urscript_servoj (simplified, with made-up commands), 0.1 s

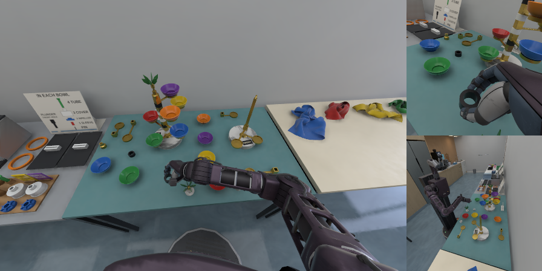R joints 48 15 -84 115 29 -58 74, 328 187 127, -29 44 -85, 82 57 1, 27, tips 13 19 104, 20 59 105, 5 59 105, -9 35 47, -18 35 43. Torso joints 672. Base. Head 10 49. Camera 127 12 650, 64 11 -76, 17 -99 0
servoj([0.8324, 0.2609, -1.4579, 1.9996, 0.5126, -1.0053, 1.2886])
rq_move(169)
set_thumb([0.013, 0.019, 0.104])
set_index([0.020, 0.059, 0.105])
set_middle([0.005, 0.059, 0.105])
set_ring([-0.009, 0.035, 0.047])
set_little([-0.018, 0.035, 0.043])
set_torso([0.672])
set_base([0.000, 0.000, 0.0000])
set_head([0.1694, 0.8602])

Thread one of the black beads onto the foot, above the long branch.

servoj([0.8994, 0.4337, -1.3701, 2.1218, 0.6197, -1.0372, 1.3141])
rq_move(216)
set_thumb([0.014, 0.036, 0.100])
set_index([0.018, 0.048, 0.102])
set_middle([0.005, 0.050, 0.103])
set_little([-0.018, 0.034, 0.043])
set_base([0.000, 0.000, 0.0001])
set_head([0.1668, 0.8602])
